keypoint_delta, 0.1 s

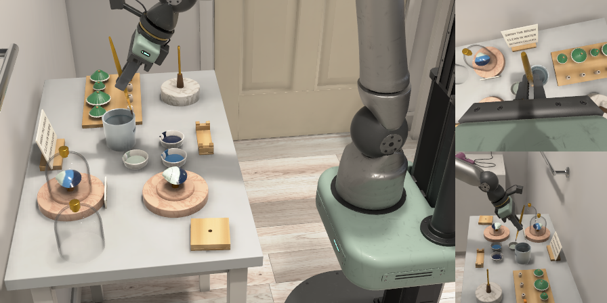R -207 612 1108, -53 85 -2, -4 0 100, 8. Camera 777, 1 58 82, 100 -1 0

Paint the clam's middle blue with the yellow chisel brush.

R534511479506504505505504488
